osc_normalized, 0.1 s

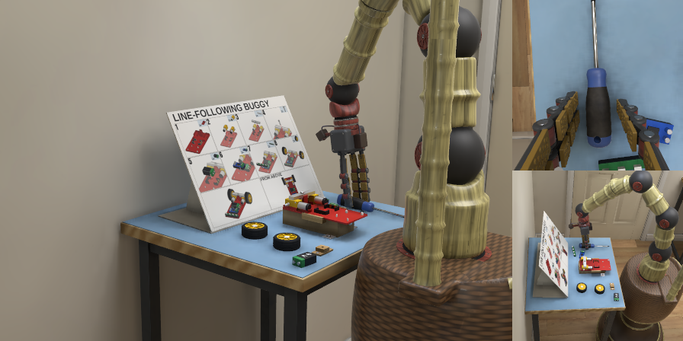R 401 -260 31, -18 0 -98, -1 100 0, 50. Camera -536 1262 534, 62 -75 -24, -77 -64 1

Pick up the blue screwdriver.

[0.000, 0.000, 0.000, 0.000, 0.000, 0.000, 0.84]
